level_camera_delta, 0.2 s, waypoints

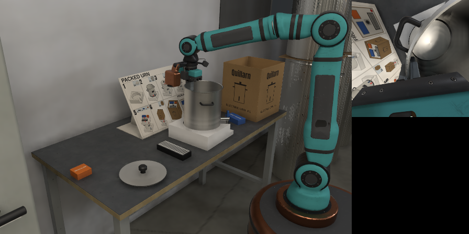R 63 456 1404, 0 100 2, 69 1 -73, 3. Base. Camera 646, 0 38 93, 100 0 0

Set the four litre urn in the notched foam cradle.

R499517502496500496497 B500500500
